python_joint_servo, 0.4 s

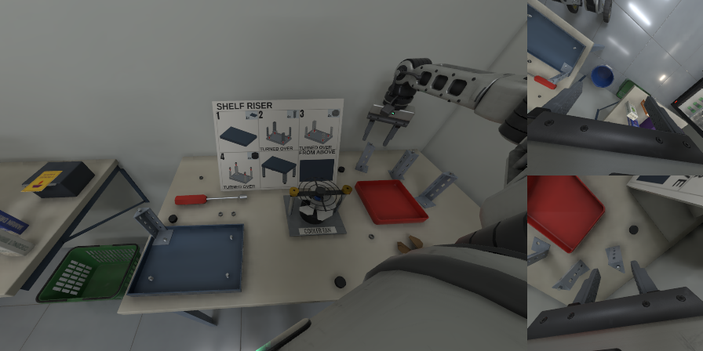R joints 95 76 -101 60 -86 85 -141, 408 -609 147, 0 0 -100, 82 57 0, 55. L joints 108 73 -82 109 103 -111 39, 369 350 310, 0 0 -100, 0 100 0, 110. Torso joints 482. Base. Head -26 46. Camera 113 -35 496, 63 -30 -72, -44 -90 0
right.servo_j([1.658, 1.334, -1.768, 1.044, -1.496, 1.482, -2.469])
right.gripper.move(0.055)
left.servo_j([1.879, 1.277, -1.439, 1.906, 1.805, -1.943, 0.678])
left.gripper.move(0.110)
torso.move(0.482)
base.move(0.000, 0.000, 0.000)
head.move(-0.450, 0.798)

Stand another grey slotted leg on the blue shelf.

right.servo_j([1.553, 1.312, -1.784, 1.020, -1.451, 1.374, -2.455])
head.move(-0.452, 0.796)
